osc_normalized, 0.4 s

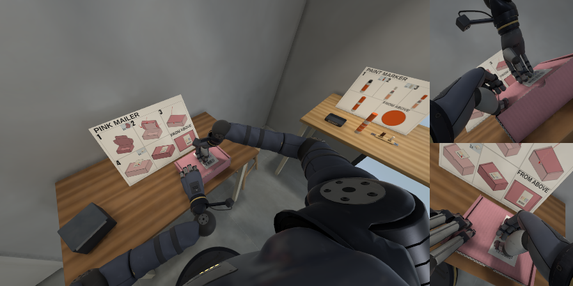R 500 -180 85, -25 15 -96, 95 23 -21, 8, tips 15 34 124, 21 59 125, 4 55 124, -12 55 120, -27 62 110. L 452 -115 90, 74 -11 -66, -66 10 -75, 17, tips 15 -32 124, 21 -64 125, 4 -64 125, -13 -65 121, -28 -67 109. Base. Camera 117 -37 649, 59 -32 -74, -48 -88 0

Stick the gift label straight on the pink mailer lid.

[0.249, 0.049, 0.010, 0.000, 0.000, 0.000, 0.70, 0.000, 0.000, 0.000, 0.000, 0.000, 0.000, 0.002, 0.026, 0.006, 0.000, 0.019, 0.000, 0.000, 0.000, 0.000, 0.000, 0.000, 0.000, 0.000, 0.000, 0.000, 0.37, 0.004, 0.017, 0.007, 0.000, 0.000, 0.000, 0.000, 0.000, 0.000, 0.000, 0.000, 0.000, 0.000, 0.000, 0.000, 0.000, 0.000, 0.000]
